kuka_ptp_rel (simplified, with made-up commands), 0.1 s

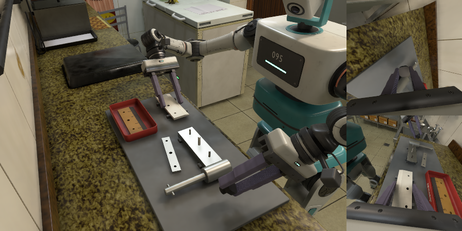R joints 49 50 -30 102 -72 89 -56, 445 -151 41, -2 74 -67, 99 12 10, 58. L joints 138 94 -126 137 -101 55 124, 451 277 70, 67 -31 -67, 67 -12 73, 36. Torso joints 381. Base. Camera 683 609 543, -25 -78 -58, -94 33 -5

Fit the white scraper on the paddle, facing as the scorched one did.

R: GRIP(47.4)
L: GRIP(0.3)
